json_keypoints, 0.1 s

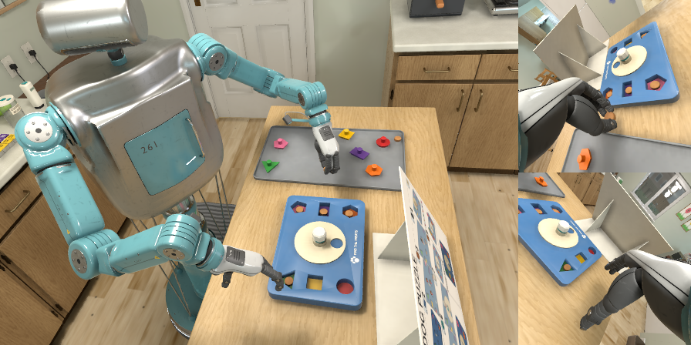R 542 -74 162, 0 0 -100, 70 71 0, 96, tips 15 -12 123, 21 106 124, 4 106 125. L 390 356 108, 0 1 -100, -94 33 0, 14, tips 15 -30 125, 24 -57 126, 7 -60 126. Base. Camera 931 -263 883, -60 41 -68, 66 74 -14
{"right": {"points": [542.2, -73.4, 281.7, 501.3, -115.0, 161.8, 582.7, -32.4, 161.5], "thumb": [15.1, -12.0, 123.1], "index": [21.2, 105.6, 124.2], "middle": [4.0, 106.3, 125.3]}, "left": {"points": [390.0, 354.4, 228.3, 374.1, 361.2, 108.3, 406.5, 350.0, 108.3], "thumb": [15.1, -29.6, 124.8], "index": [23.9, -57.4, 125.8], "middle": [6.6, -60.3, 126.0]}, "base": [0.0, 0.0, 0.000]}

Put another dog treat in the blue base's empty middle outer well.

{"right": {"points": [542.3, -73.5, 282.0, 501.4, -115.0, 162.1, 582.8, -32.3, 161.9], "thumb": [15.0, -12.0, 123.1]}, "left": {"points": [428.5, 316.4, 234.3, 419.8, 319.5, 114.3, 438.8, 313.3, 114.4], "thumb": [16.1, -46.2, 120.1], "index": [22.6, -50.8, 123.5], "middle": [6.0, -51.6, 122.5]}, "base": [-0.1, 0.1, 0.000]}
